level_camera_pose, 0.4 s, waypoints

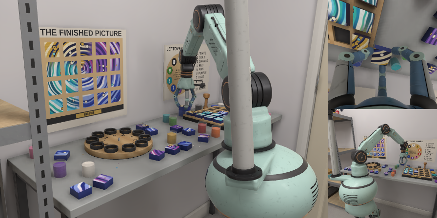R 117 361 1467, 0 100 -1, -84 -1 -55, 48, tips 0 -31 146, 28 16 146, -28 16 146. Base. Camera 1297, 1 25 97, 100 -2 0
R529590617500600499416499445048t500500500i500500500m500500500 B500500500

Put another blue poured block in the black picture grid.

R547591635500600499414499449033t500505499i493496498m508498498
